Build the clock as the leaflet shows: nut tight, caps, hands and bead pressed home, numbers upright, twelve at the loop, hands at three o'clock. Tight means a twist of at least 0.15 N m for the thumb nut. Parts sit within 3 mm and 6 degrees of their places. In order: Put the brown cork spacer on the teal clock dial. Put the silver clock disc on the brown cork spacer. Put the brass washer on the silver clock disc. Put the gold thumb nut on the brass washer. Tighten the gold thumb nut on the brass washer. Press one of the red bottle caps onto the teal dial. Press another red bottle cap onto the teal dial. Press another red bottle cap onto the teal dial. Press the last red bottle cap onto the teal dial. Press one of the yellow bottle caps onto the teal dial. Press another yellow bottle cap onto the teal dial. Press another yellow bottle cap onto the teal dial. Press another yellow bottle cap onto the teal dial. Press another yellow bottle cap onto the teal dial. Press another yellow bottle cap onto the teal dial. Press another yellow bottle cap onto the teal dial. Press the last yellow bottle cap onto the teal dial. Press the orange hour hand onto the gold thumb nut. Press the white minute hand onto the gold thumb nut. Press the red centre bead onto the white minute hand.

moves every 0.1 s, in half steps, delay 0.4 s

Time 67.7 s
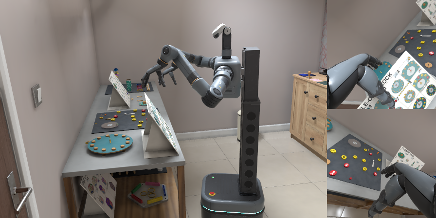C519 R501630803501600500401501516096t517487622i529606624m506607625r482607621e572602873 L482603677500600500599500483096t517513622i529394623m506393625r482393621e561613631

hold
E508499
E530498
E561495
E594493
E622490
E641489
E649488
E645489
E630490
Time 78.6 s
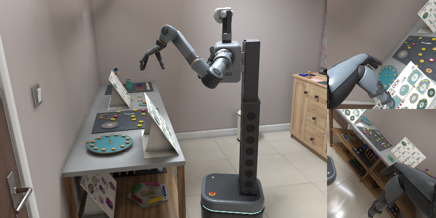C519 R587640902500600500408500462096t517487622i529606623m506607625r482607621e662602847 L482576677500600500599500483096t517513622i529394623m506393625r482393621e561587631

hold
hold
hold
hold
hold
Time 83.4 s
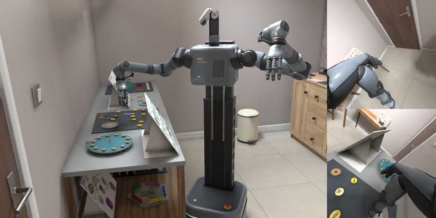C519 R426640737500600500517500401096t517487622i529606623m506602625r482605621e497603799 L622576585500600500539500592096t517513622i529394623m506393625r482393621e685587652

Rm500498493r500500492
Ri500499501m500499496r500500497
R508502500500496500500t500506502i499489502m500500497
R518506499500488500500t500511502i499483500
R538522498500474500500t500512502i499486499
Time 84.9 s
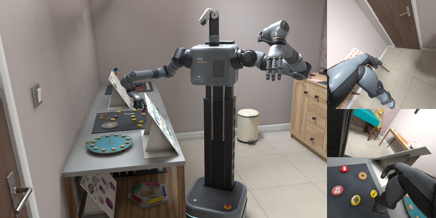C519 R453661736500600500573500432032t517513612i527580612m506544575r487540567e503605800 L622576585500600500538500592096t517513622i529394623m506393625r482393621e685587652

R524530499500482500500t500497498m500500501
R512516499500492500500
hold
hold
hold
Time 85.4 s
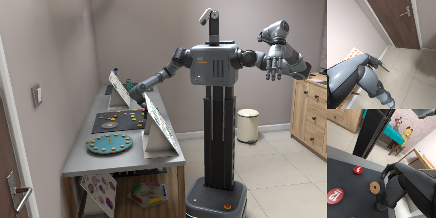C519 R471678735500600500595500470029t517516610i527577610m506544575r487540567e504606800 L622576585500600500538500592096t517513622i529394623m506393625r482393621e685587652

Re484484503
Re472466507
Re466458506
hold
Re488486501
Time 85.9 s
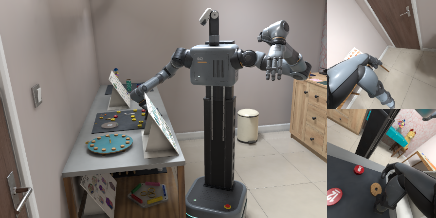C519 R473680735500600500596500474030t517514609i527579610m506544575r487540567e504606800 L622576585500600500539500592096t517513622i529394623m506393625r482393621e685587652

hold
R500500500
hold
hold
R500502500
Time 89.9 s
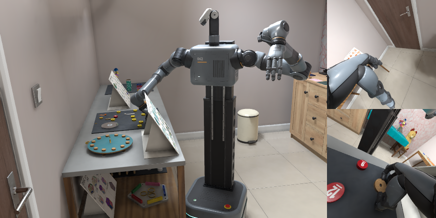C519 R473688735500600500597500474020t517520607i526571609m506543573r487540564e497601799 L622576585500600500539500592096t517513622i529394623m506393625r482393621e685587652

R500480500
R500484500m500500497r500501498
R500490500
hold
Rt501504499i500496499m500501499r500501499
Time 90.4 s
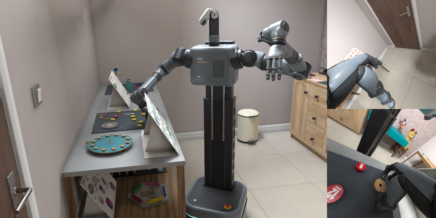C519 R473683735500600500597500474020t517521608i526570609m506543568r487540560e497600800 L622576585500600500539500592096t517513622i529394623m506393625r482393621e685587652

hold
hold
R488492501
R474482501
R448470502500502500500
R424462503500504498500
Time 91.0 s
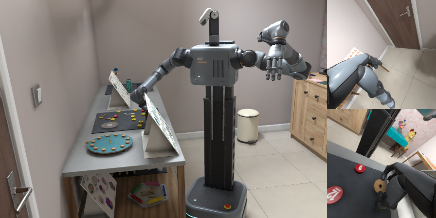C519 R473682735500600500597500474019t517522608i526569609m506544565r487542558e497599801 L622576585500600500538500592096t517513622i529394623m506393625r482393621e685587652

R400454500500508500500
R386450495502512500500
R379450487502516500500
R381454479500518500500
R384456467500524500500
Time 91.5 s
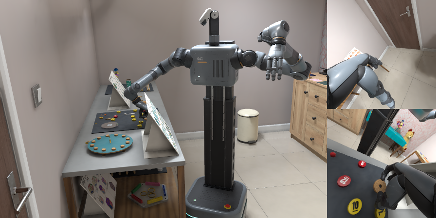C519 R460675736500600500596500473019t517522608i526569609m506544565r487542558e493598799 L622576585500600500539500592096t517513622i529394623m506393625r482393621e685587652

R386456455500532502500
R393464439500542502500e441496435
R404472420500552502500e447496434
R422482403500560502500e457502440
R439492389500566502500
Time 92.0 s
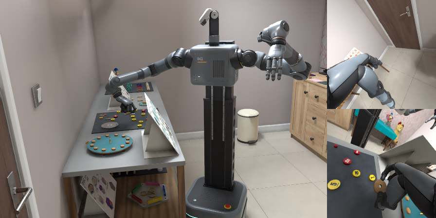C519 R428662730501600500590499456019t517522608i526569609m506544565r487542558e477599787 L622576585500600500539500592096t517513622i529394623m506393625r482393621e685587652

R461504380500570502500
R478512371500572502500
R496520370500572502500
R510526369500572504500
R520532373498570504500
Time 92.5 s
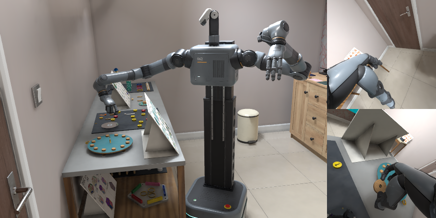C519 R406657706501600500556500417019t517522608i526569609m506544565r487542558e464599770 L622576585500600500539500592096t517513622i529394623m506393625r482393621e685587652

R527534381496564504500
R530534399496552502500
R529532421498540502500
R522526445498526502500
R517520467498516502500
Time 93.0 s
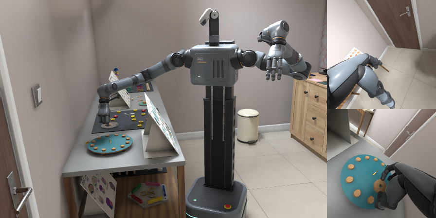C519 R407663672501600501494501400019t517522608i526569609m506544565r487542558e464605762 L622576585500600500538500592096t517513622i529394623m506393625r482393621e685587652

R509512486
hold
hold
hold
R502500500
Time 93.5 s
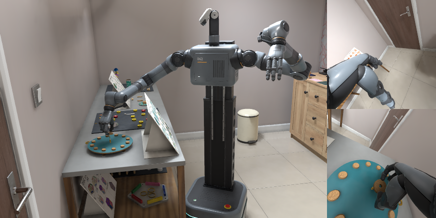C519 R411669657500600501466501406019t517522608i526569609m506544565r487542558e465613755 L622576585500600500538500592096t517513622i529394623m506393625r482393621e685587652

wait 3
R498500496506500496500
R496502490515500487500
R495504488521500483500
R498506492516500489500
R500508498506500496500
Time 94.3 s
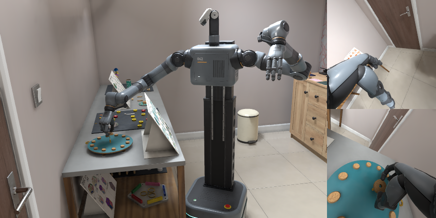C519 R412670656500600500467500406019t517522608i526569609m506544565r487542558e465613755 L622576585500600500539500592096t517513622i529394623m506393625r482393621e685587652

R500510502
R500510502
R500512500
R500512498
R500512498
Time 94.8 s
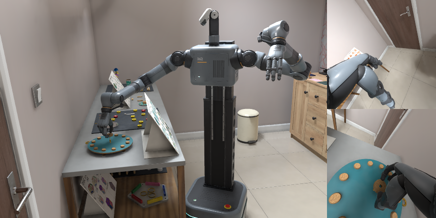C519 R411671655510599512467515407019t517522608i526569609m506544565r487542558e462612746 L622576585500600500538500592096t517513622i529394623m506393625r482393621e685587652

R500512500
R502510502
R500510500
R500512500
R500510500
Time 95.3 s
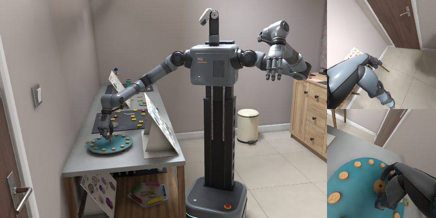C519 R411674655509599512467515407019t517522608i526569609m506544565r487542558e463613745 L622576585500600500539500592096t517513622i529394623m506393625r482393621e685587652

R500510500
R500512500
R500512500
R500512500
R502512500
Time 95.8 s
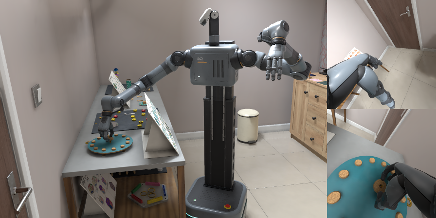C519 R411677655509599512467514407019t517522608i526569609m506544565r487542558e463614745 L622576585500600500539500592096t517513622i529394623m506393625r482393621e685587652

R502512500
R502512502
R500510502
hold
Rt502503499
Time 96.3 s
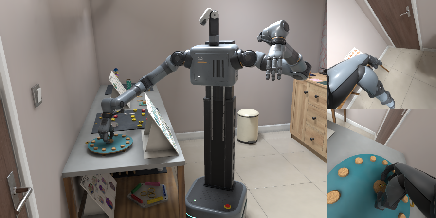C519 R411681655509599512467514407018t517522608i526569609m506544565r487542558e464615744 L622576585500600500539500592096t517513622i529394623m506393625r482393621e685587652

hold
Rm500500501r500500501
Rt501502499i500498500
Rt500501500i500499500m500499500r500500501
Rt500499500i500501500m500500499r500500499
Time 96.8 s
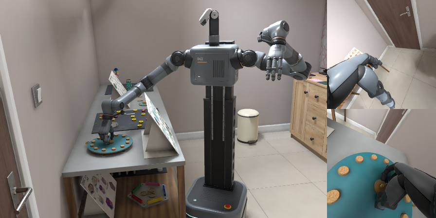C519 R411682655509599512467514407018t517522608i526569609m506544565r487542558e464615743 L622576585500600500539500592096t517513622i529394623m506393625r482393621e685587652

Rt500498500i500501500r500500499
Rt500497500i500502500
Rt500497500i500503500
R500500500t500494500i501507500m500500502r500499502
Rm500500505r500499505
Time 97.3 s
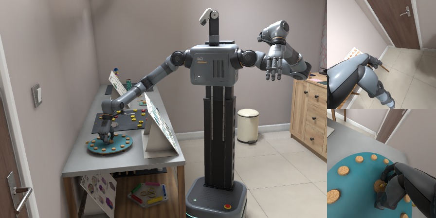C519 R411682655509599512467514407018t517522608i526570609m506544566r487542559e464615743 L622576585500600500538500592096t517513622i529394623m506393625r482393621e685587652

Rm500500506r500499505
Rt500499500i500502500m500500506r500499505
R500498500m500500505r500499504
R500490500
R500476500m500500502r500500502
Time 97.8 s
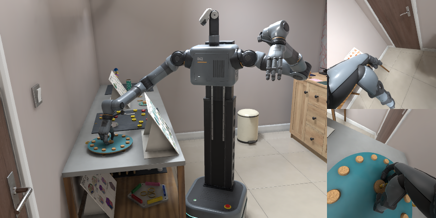C519 R411682655509599512467514407029t517515608i527577609m506544568r487541561e464615743 L622576585500600500538500592096t517513622i529394623m506393625r482393621e685587652

R500460500
R500456500
R500470500
hold
hold
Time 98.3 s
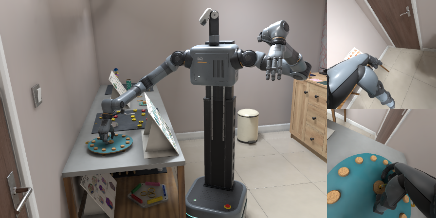C519 R411680655509599512467514407030t517515608i527578609m506544574r487540566e464615744 L622576585500600500538500592096t517513622i529394623m506393625r482393621e685587652

R500500500
Rt500499502i500503502m500500502
Rt499489509i501516505m500505514r500500507
Rt499475512i503531504m500531536r500512532
Rt499461505i504541498m500560537r496552547
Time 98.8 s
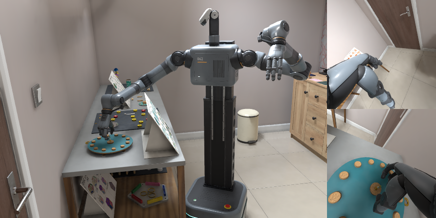C519 R411674655509599512467514407030t517515608i527578609m506544575r487540566e463613746 L622576585500600500539500592096t517513622i529394623m506393625r482393621e685587652

Rt501459490i504536492m500574520r493580533
Rm500562498r493579507
Ri501510495
Rt500496495r498519491
Rt500500499i500501500m500502500r500503498
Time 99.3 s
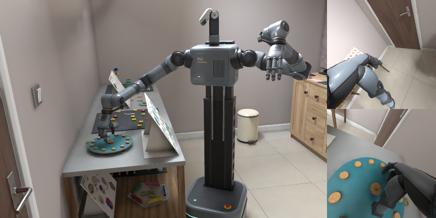C519 R411674655509599512467514407096t516484620i530614613m506583615r486565609e463613746 L622576585500600500539500592096t517513622i529394623m506393625r482393621e685587652

R500492500t500505504i499494505m500494506r501495504
R500478502t500509508i499489509m500489509r501491508
R497458516498506502500t500507507i500499501m500499500r501495504
R494438536498514504500t499512507i500494504m500497501r501495504
R487442571498524506500t500501501i500497502m500497502
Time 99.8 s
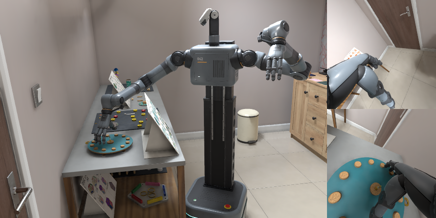C519 R411674655509599512467514407096t517464607i532630606m506630608r480629605e463612746 L622576585500600500539500592096t517513622i529394623m506393625r482393621e685587652

R481464603498534506500t500501501m500496504
R479494623498540506500i500497503m500497504
R478512627498542506500t500506504i500496502m500499500
R478524625498544506500t500498499i500499501m500499501
R475530623498544506500t500503501i500497501m500497501
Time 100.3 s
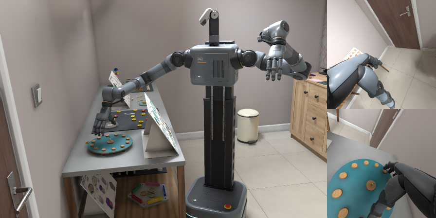C519 R409662665507599510455512412096t517475616i531620614m506622615r481620612e464607761 L622576585500600500538500592096t517513622i529394623m506393625r482393621e685587652

R478532625498542506500t499511504i500493503m500494502
R477534623498542506500t500499499i500501500m500499500
R477536623498542506500m500502500
R479536617498540504500m500504499
R483536605498536504500t500496498
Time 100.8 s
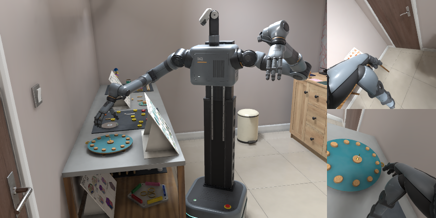C519 R403665695505600505426507433096t517475617i530618616m506620617r481620613e476609779 L622576585500600500539500592096t517513622i529394623m506393625r482393621e685587652

R486536585498530504500e535514512
R491530556498520502500
R494524534498512502500
R497514514
R498506504
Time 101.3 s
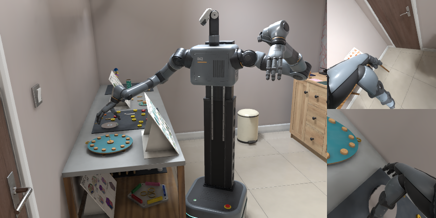C519 R397675729501600501405501467096t517475616i530618616m506620617r481620613e493614789 L622576585500600500539500592096t517513622i529394623m506393625r482393621e685587652

hold
hold
hold
hold
hold
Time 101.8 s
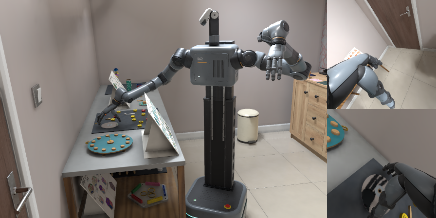C519 R396679736500600500403500475096t517475616i530619616m506620617r481620613e495616789 L622576585500600500538500592096t517513622i529394623m506393625r482393621e685587652

R502502500
R502504502502500500500
R500508504
R500510504
R500512504502500500500
R500512504502500502500
R500512502
R500512500
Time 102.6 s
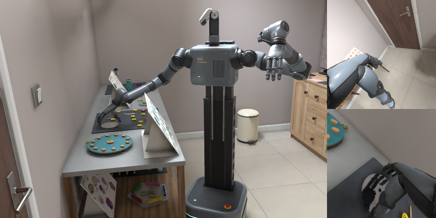C519 R396680736500600501403500475096t517475616i530619616m506620617r481620613e495616789 L622576585500600500538500592096t517513622i529394623m506393625r482393621e685587652

R500510500
R500510500
R500510500
R500506500
R500504500
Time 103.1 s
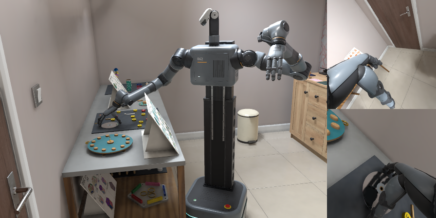C519 R396684737499600501403499475096t517475616i530619616m506620617r481620613e495618788 L622576585500600500539500592096t517513622i529394623m506393625r482393621e685587652

hold
R500504500
R500504500
R500504500
R500500500
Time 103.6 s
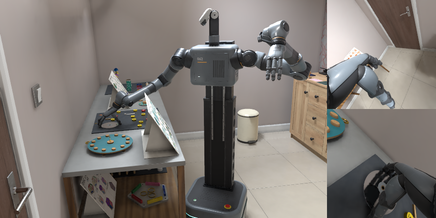C519 R396685737499600501403499475096t517475616i530619616m506620617r481620613e495618787 L622576585500600500539500592096t517513622i529394623m506393625r482393621e685587652

hold
hold
hold
hold
hold
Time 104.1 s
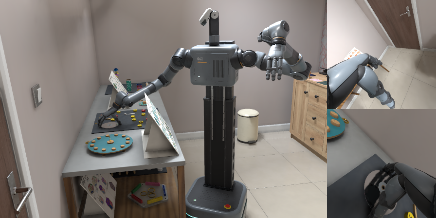C519 R396686737499600501403499475096t517474616i530619616m506620617r481620613e495619787 L622576585500600500539500592096t517513622i529394623m506393625r482393621e685587652

R500498500t500499499
R500496500t500503501i500497502m500497502r500498502
Ri500498501m500499500r500496503
Rt500506503i500495502m500497501
Rt500501500i500499501m500498502
Rt500502501i500498501m500499501
Rt500506502i500497502m500498501
Rt500510504i500494503m500497501
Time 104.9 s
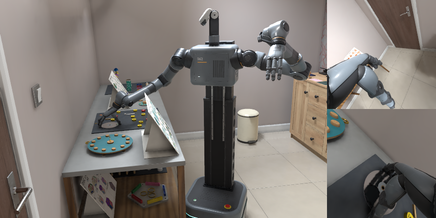C519 R396685737499600501403499475096t517478617i530616617m506618618r481617615e495618787 L622576585500600500538500592096t517513622i529394623m506393625r482393621e685587652

Rt500498498i500501499m500500501
Rt500495497
Rt500494497i500503498
Rt500497499
Rt500501501i500501500m500497501r500498501
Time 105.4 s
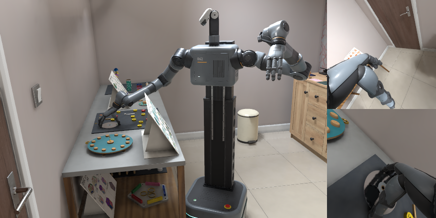C519 R396685737499600501403499475096t517482619i530613619m506616619r481616616e495618787 L622576585500600500539500592096t517513622i529394623m506393625r482393621e685587652

Rt500505503i499494504m500494503r501495503
Ri499495503
Rt500502501i499495503m500494503r500495503
Rt500495497i500499500m500498500r500495503
R502504502t500498499m500498500
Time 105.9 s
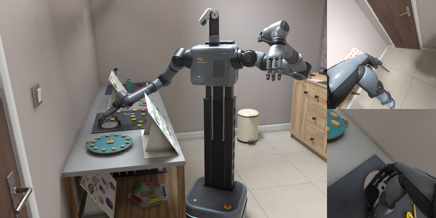C519 R396685737498600501403499475096t517479618i530615618m506616620r481614617e495618787 L622576585500600500539500592096t517513622i529394623m506393625r482393621e685587652

hold
Ri500499501m500497501r500500499
Rr500501499
hold
hold
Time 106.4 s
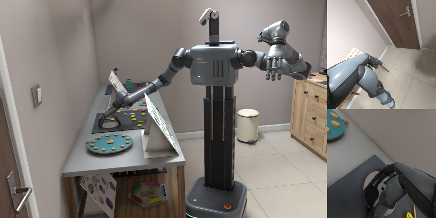C519 R396685737498600501403498475096t517478617i530611620m506615621r482607621e496618787 L622576585500600500538500592096t517513622i529394623m506393625r482393621e685587652

Rr500498501
hold
R500500500
R500496500
R500490500
R500484500t500501500
R500484500
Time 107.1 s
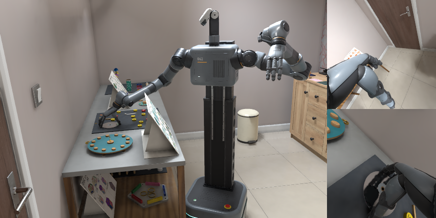C519 R396685737498600501403498475096t517478618i530611621m506614621r482607621e496618787 L622576585500600500538500592096t517513622i529394623m506393625r482393621e685587652

R500486502t500504501i500497502m500496502r500499500
Rr500497500
hold
Rr500498501
Rr500498501
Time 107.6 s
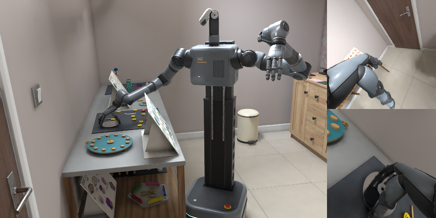C519 R396682737499600501403499475096t517479617i530610621m506613621r482607621e495617788 L622576585500600500539500592096t517513622i529394623m506393625r482393621e685587652

hold
hold
R500506498
R500512498
R500516500
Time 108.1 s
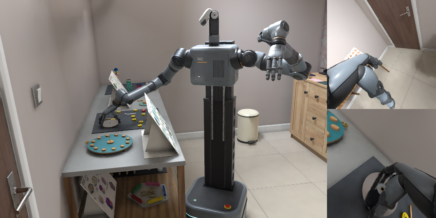C519 R396681737499600501403499475096t517480618i529609622m506612623r482606621e495617789 L622576585500600500539500592096t517513622i529394623m506393625r482393621e685587652

R500514502i500499500m500498500r500499500
R500508502t500501500m500499500
Rt500499500i500501500m500501500r500501500
Rt500499499i500502499m500502499r500502500
Rt500498499i500503498r500503499
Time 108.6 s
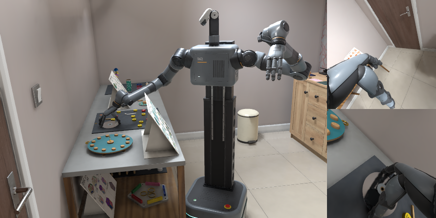C519 R396684737499600501403499475096t517480618i529609622m506612623r482606621e495618788 L622576585500600500538500592096t517513622i529394623m506393625r482393621e685587652

Rt500497499i500504498m500503498r500503499
Rt500493497i501508494m500507495r499507496
Rt500492496i502514490r499509494
Rt500495498i501512492r499509494
Rt500498499i500504497m500501499r499506496
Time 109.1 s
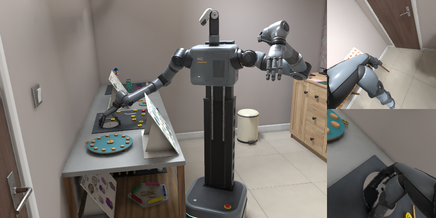C519 R396684737499600501403499475096t517478617i529610622m506614622r482608620e496618787 L622576585500600500538500592096t517513622i529394623m506393625r482393621e685587652

Rt500501500i500498501
Rt500502501
R500498500i500498501
R500488500
R500478500
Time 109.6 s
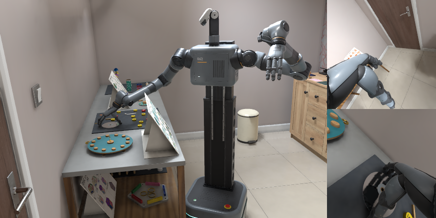C519 R396684737499600501403499475096t517475616i531620615m506620617r481619614e496618787 L622576585500600500539500592096t517513622i529394623m506393625r482393621e685587652

R500482500
hold
hold
hold
R502500502
R504500506
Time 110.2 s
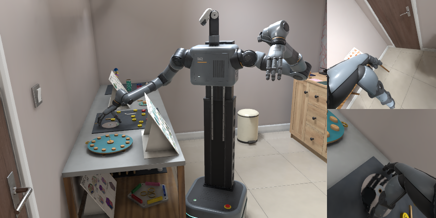C519 R396681737499600501403499475096t517474616i530619615m506620617r481619613e495617788 L622576585500600500539500592096t517513622i529394623m506393625r482393621e685587652

R506502506
R504508504
R502512502
R500512500
R500510498
R500508500
